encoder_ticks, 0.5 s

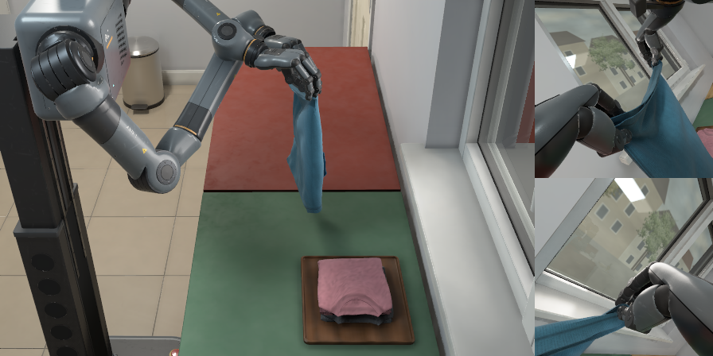R joints 27 1 -45 105 -52 -97 60, 564 -36 468, 54 -27 -80, 71 -36 60, 0, tips 16 46 120, 24 58 125, 6 59 124, -13 54 121. L joints 6 85 -34 128 62 8 10, 533 183 390, 44 -51 -74, -55 49 -67, 0, tips 17 -43 121, 24 -57 124, 6 -54 123, -13 -51 121. Torso joints 918. Base. Camera 507 -1435 1224, -3 81 -58, 100 2 -1
2356,2061,1536,3248,1454,947,2736,0,16,46,120,24,58,125,6,59,124,-13,54,121,2117,3018,1666,3503,2752,2139,2160,0,17,-43,121,24,-57,124,6,-54,123,-13,-51,121,918,0,0,2048

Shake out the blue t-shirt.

2347,2070,1521,3268,1477,950,2733,0,20,63,112,23,43,119,6,53,121,-13,53,121,1988,2781,1945,3575,2588,1723,2252,0,20,-61,112,23,-42,118,6,-50,121,-13,-51,121,918,0,0,2048
